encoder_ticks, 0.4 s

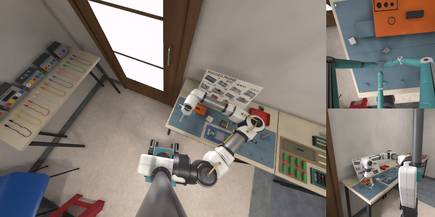R joints 96 48 -94 116 -92 86 30, 436 -128 13, 0 0 -100, -79 -62 0, 21, tips 0 -17 167, 15 9 167, -15 8 168. Torso joints 271. Base. Camera 125 1 946, 35 6 -93, 15 -99 0
3137,2594,976,3370,998,3028,2392,21,0,-17,167,15,9,167,-15,8,168,271,0,0,2048

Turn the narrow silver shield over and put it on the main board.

3144,2595,982,3370,1007,3037,2392,21,0,-17,167,15,9,167,-15,8,167,271,0,0,2048
